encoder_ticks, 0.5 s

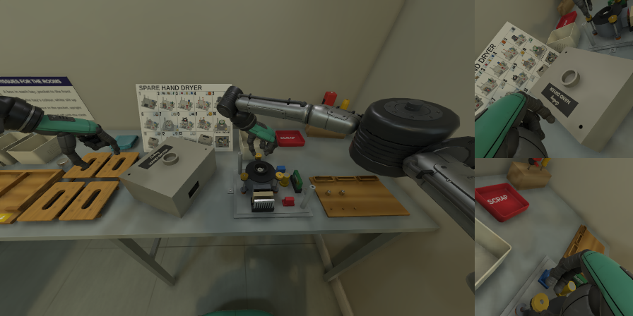R joints 99 11 -97 66 68 -111 132, 583 -101 123, 0 -1 -100, 15 -99 1, 30, tips 13 24 123, 24 69 125, 7 68 125, -10 41 58, -22 40 52. L joints 81 85 -65 102 109 -66 -30, 485 362 193, 0 -1 -100, -72 70 -1, 39, tips 15 -9 124, 15 -84 126, 7 -43 74, -10 -40 66, -22 -39 60. Torso joints 242. Base. Camera 145 -2 482, 75 -3 -66, -3 -100 0
3179,2174,941,2800,2819,785,3553,30,13,24,123,24,69,125,7,68,125,-10,41,58,-22,40,52,2971,3015,1306,3205,3283,1298,1706,39,15,-9,124,15,-84,126,7,-43,74,-10,-40,66,-22,-39,60,242,0,0,2048

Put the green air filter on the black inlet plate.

3384,2424,761,3096,2963,854,3577,35,15,22,124,23,71,125,7,72,126,-10,40,63,-21,39,60,2971,3014,1305,3204,3283,1298,1705,40,15,-9,124,15,-84,126,7,-43,74,-10,-40,66,-21,-39,60,242,0,0,2048
